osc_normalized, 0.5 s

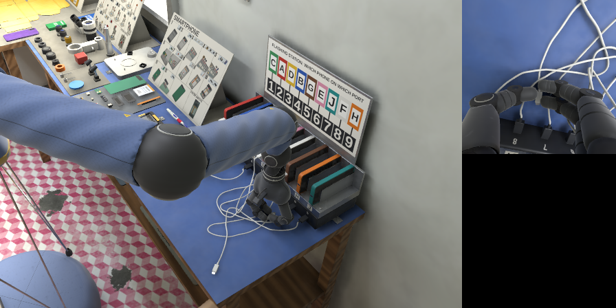R 713 -595 5, 2 3 -100, -22 98 2, 2, tips 0 -14 159, 15 8 161, -15 13 160. Base. Camera 107 -1206 1001, 45 60 -66, 81 -59 1

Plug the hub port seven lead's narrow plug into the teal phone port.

[-0.017, -0.049, 0.151, 0.001, 0.001, -0.048, 1.00, 0.000, 0.000, 0.000, 0.000, -0.006, -0.005, 0.000, 0.000, 0.000, 0.000, 0.000, 0.000]
